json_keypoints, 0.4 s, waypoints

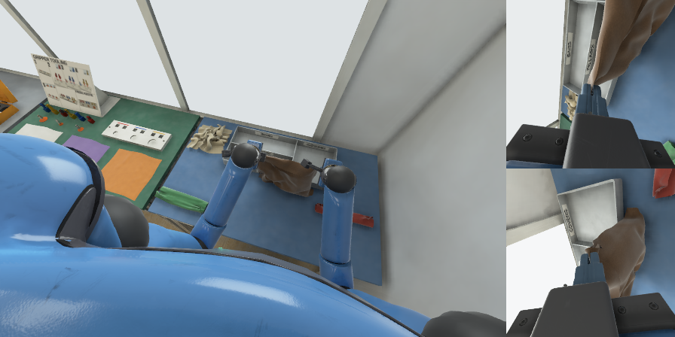R 524 -131 266, 61 0 -79, -79 0 -61, 2. L 523 134 266, 61 0 -79, -79 -1 -61, 3. Base. Camera 95 20 896, 49 15 -86, 29 -96 0
{"right": {"points": [450.3, -131.4, 361.0, 532.3, -131.0, 272.7, 514.9, -131.1, 259.3]}, "left": {"points": [449.7, 133.8, 360.8, 514.6, 133.9, 259.3, 532.4, 134.0, 273.1]}, "base": [0.0, 0.0, 0.000]}

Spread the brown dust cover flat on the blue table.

{"right": {"points": [429.7, -131.6, 331.2, 504.0, -131.3, 236.4, 486.8, -131.4, 225.1]}, "left": {"points": [429.2, 133.5, 331.3, 486.3, 133.8, 225.3, 504.2, 134.0, 237.1]}, "base": [0.1, -0.2, 0.000]}
